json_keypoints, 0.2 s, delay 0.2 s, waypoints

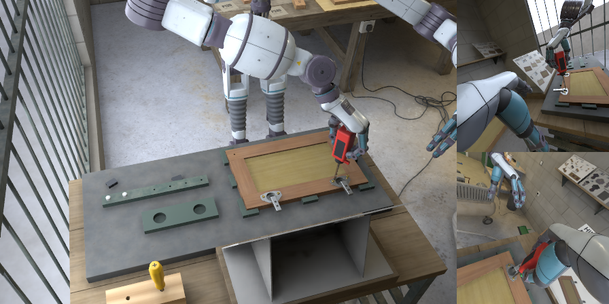R 673 22 214, 1 0 -100, 80 60 0, 36, tips 27 29 154, 28 86 154, 5 85 154. L 713 318 192, -4 -42 -91, -55 76 -33, 119, tips 21 14 152, 30 -130 154, 6 -130 154. Base. Camera 1407 -522 1078, -67 18 -72, 26 96 0
{"right": {"points": [671.9, 22.2, 334.2, 650.3, 5.6, 214.0, 694.9, 38.7, 214.3], "thumb": [27.3, 29.4, 153.5], "index": [28.4, 85.8, 154.3], "middle": [5.1, 84.9, 154.1]}, "left": {"points": [717.4, 368.7, 300.2, 674.2, 371.1, 168.5, 751.1, 264.9, 214.6], "thumb": [21.4, 13.5, 151.9], "index": [29.9, -129.6, 153.6], "middle": [5.8, -130.1, 154.5]}, "base": [0.0, 0.0, 0.000]}

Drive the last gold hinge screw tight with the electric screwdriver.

{"right": {"points": [671.1, 21.6, 334.0, 655.2, 9.7, 213.8, 688.6, 34.3, 214.1], "thumb": [25.0, 55.4, 145.5], "index": [29.0, 68.9, 149.9], "middle": [5.8, 77.6, 151.1]}, "left": {"points": [717.0, 368.1, 299.0, 673.7, 370.6, 167.3, 750.6, 264.4, 213.4], "index": [30.0, -129.6, 153.6]}, "base": [-0.2, -0.1, -0.001]}
